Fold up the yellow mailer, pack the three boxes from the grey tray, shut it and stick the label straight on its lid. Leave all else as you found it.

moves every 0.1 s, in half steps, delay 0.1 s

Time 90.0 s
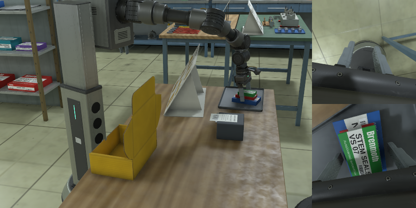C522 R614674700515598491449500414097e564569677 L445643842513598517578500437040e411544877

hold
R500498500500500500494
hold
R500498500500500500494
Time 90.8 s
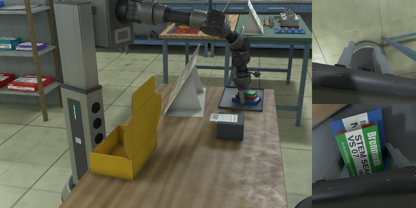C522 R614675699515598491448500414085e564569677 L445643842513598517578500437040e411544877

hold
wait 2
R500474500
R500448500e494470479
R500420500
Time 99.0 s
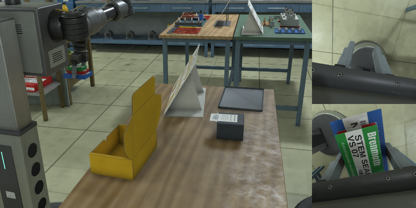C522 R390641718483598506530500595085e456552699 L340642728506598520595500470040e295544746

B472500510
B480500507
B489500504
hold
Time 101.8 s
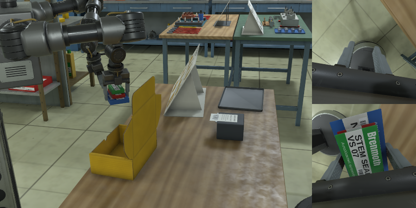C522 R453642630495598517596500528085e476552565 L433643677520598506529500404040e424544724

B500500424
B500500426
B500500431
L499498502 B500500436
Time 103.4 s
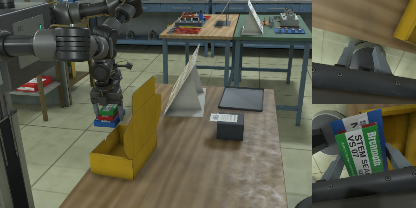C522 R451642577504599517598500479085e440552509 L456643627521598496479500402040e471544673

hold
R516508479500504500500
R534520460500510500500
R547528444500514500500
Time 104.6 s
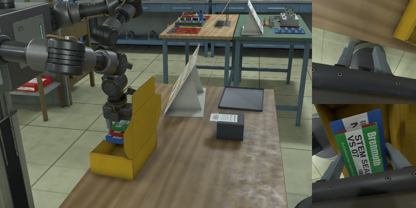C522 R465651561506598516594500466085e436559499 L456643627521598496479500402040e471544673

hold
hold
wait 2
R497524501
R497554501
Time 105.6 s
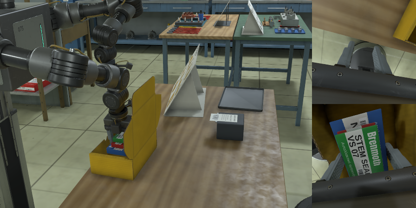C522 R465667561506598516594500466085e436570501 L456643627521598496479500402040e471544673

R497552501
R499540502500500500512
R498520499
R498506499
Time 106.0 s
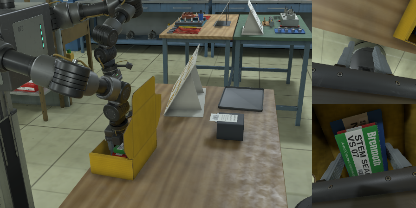C522 R465675561505599516594500466085e436576503 L456643627521598496479500402040e471544673

hold
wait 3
R500500500
R500502500
hold
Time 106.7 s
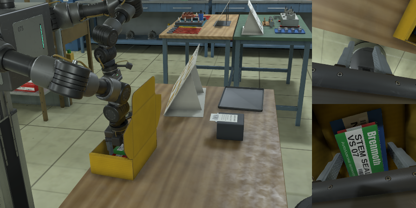C522 R465675561506598516594500466097e436576503 L456643627521598496479500402040e471544673

hold
hold
R500470500 L512494493495514497500
R500440500500500500496 L524490485490530493500
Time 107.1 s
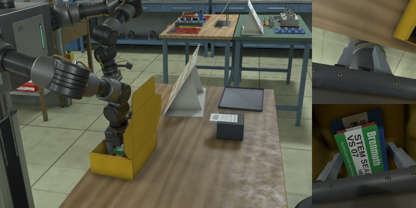C522 R465676561505598516594500466097e436576503 L456643627521598496479500402040e471544673

R501408498498500499500e504430486 L532486481486540493500
R497396501496500499494e506418492 L531486482486540493500
R498382499494500498500 L534484482486540493500
R498378499491502499495 L532484481486542493500
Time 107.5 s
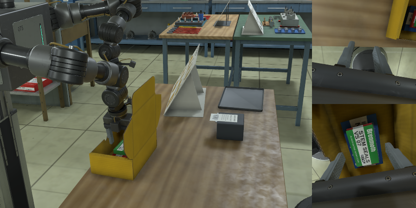C522 R465656561507599514594499466087e437561500 L463640623522595480453493412040e470547687

R499376497491502499500 L530484479486542493500
R499376497490500501494 L529486481485542490500
R498376499491500499500 L529486481485540490500
R500376500491500499495e488394518 L529486481486540493500
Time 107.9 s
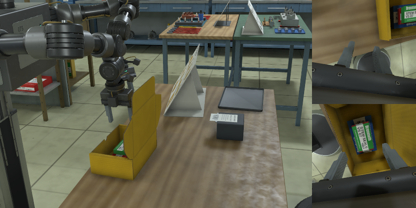C522 R464632560508599509594496466076e436544501 L468637619520592466430489429040e467551699

R500376500491500499500e481380526 L530482479486540493500
R498376499491500499494e471374529 L529484481486540493500
R501374498493500500500e465382527 L529484481484540492500
R511382495493500500500e462390532 L528484483486540493500
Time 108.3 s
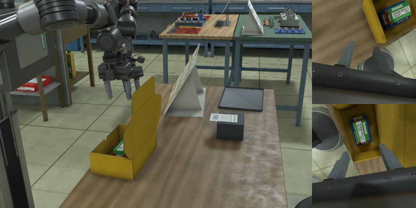C522 R464608560509600503594493466065e431521506 L474634616513587453414487451040e464554707

R547410488493500500500e475422541 L529484481486542493500
R582446478493500500500e497462548 L528484480486542493500
R611478471e517498554 L529486481484540492500
R622492468496500499500 L531486482486540493500
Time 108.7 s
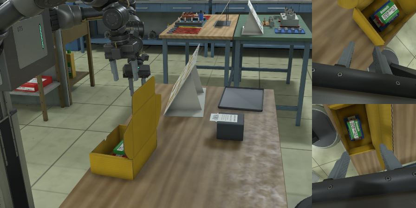C522 R477595557509600499594491466065e429511514 L480631612503582443403488478040e462556709

R624498469494500498500 L528486483486540493500
R613498472 L527482482487540491500e508494484
R575498481 L528482483485540490500e511492481
R535500490 L533482483487540491500
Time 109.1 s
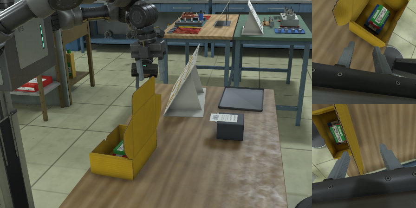C522 R498595552509600497594491467065e435516528 L485628609491576436400493505040e464555707

L538480479486540493500
L545476475487538494500
R498500499 L566474469489530495500
L582472468493520496500
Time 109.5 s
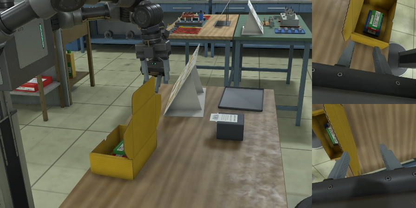C522 R499595551509599497594490467065e435516529 L494624604478571433404498530040e467554697

L562478476497510498500
L529488488
hold
hold
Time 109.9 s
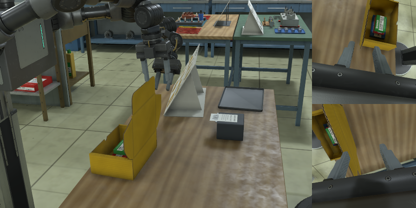C522 R499595551509599497594490467065e435516529 L502621601476571434406500534040e470552689

hold
hold
hold
R501502498 L501502496
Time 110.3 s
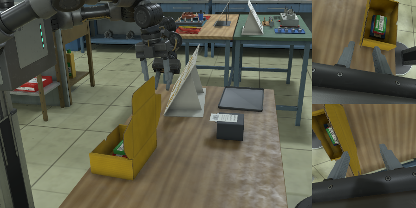C522 R499595551510599497594490467065e435516529 L502621602476571433406500534040e470552689

hold
R500500500
hold
hold
R501514498 L497514486
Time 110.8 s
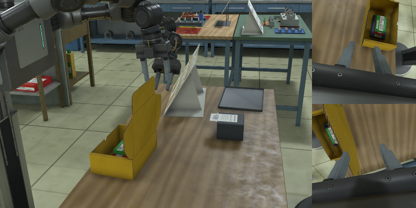C522 R499595551510599497594490467065e435516529 L502621601476571433406500534040e470552688

R501528498 L493528474502500501500
R501538498 L491538463501500503500
R504536498 L492538461501500503500
R503524499 L491538463501500503500
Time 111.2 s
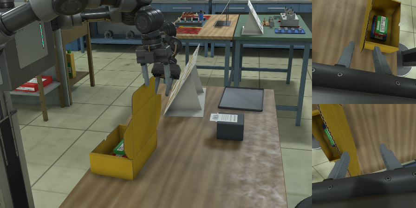C522 R499601551509600497594490467065e437520528 L501628595475571434406498534040e471556683

L491534467
R499500502 L493522478
hold
hold
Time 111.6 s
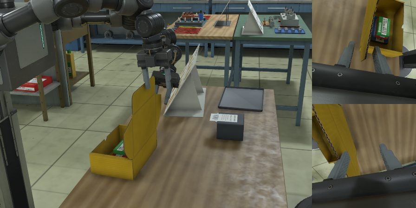C522 R499602551510599497594490467065e437520528 L500632591474571434406498534040e472559679

L500500500500500500460
hold
hold
hold
hold
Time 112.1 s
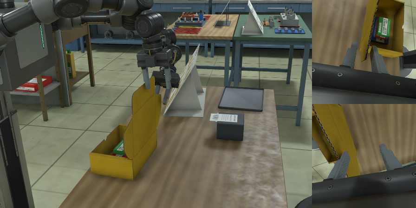C522 R500602551510599497594490467065e437521528 L500632591474571434406498534015e472560679

hold
R497500501 L500500500
R484498506 L499500502499500497500
R467498509 L496500502499498494500
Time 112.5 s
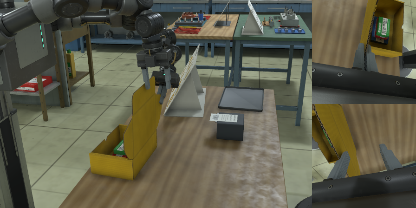C522 R499602551510599497594490467065e437520527 L500632591474571434406497534002e472560679

R454500515 L496500502
R451508516
R453518517
R456528516
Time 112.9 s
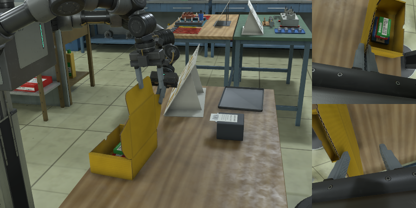C522 R491603554510599497594489466064e435518521 L499632591477571433406501534002e471560681

R460540514
R466550511
R474556507
R483560503
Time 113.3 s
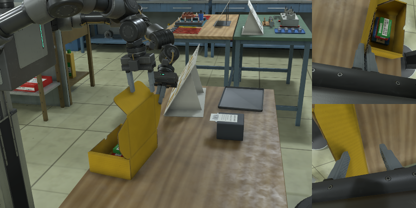C522 R485608557510599497594490466065e435520519 L499632591477571433406501534002e471560681

R494556498
R499552497498500499494
R497544498
R490544501
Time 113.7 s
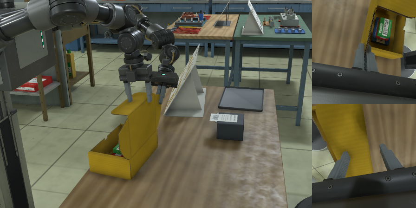C522 R483617557510600497594490466065e437526517 L499632591477571433406500533002e471560681

R493540500500498500494
R498538499
R505532496500500500494
R507528497
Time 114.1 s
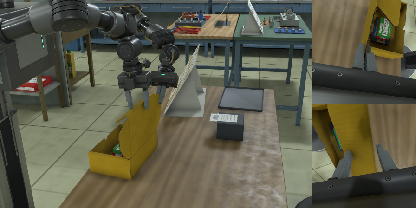C522 R482625557510599497594490467047e439531517 L499632591477571433406500533002e471560681

R507518497498500499494
hold
R501504498500500500495
R501502498500500500500
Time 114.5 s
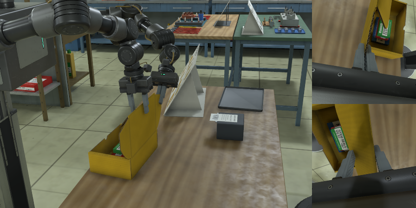C522 R482627557510599497594490467041e439532517 L499632591477571433406500533002e471560681

hold
hold
R497490501500500500508
R494474501500500500527
R500456500
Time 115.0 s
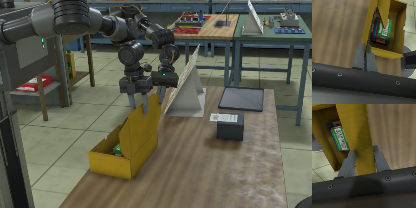C522 R482627557509600497594490466043e439532517 L499632591477571433406500533002e471560681

R507446497
R512436496
R507434490 L500500500500502500538
R492442458501502498500
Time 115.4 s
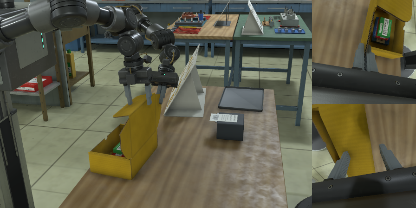C522 R483617557510599497594490466064e437526517 L499632591477571433406500533002e471560681

R477458422502506497500 L499496504500500500540
R475478404507518493497 L509474523500496500527
R480494407514530490500e453500397 L520454542503492499514
R487504419517538489500 L527456547504482501500
